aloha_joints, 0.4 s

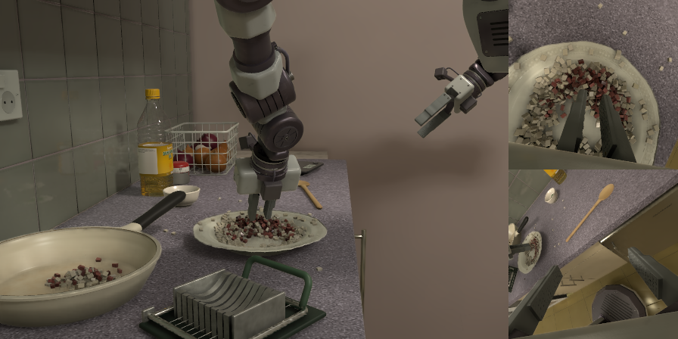R joints 36 61 -46 134 -52 -18 -72, 429 -123 178, 37 64 -67, 58 -72 -37, 104. L joints 5 88 -59 123 -6 -27 -100, 359 387 41, 51 -14 -85, -26 -97 0, 20. Torso joints 893. Camera -456 853 318, 86 -48 -19, -49 -87 -1
[0.093, 1.539, -1.024, 2.151, -0.108, -0.468, -1.748, 0.19, 0.626, 1.061, -0.796, 2.330, -0.899, -0.306, -1.265, 1.00, 0.893]

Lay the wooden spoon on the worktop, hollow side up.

[0.441, 1.266, -0.841, 2.038, -0.845, -0.534, -1.434, 0.19, 0.627, 1.060, -0.796, 2.329, -0.900, -0.304, -1.266, 1.00, 0.893]
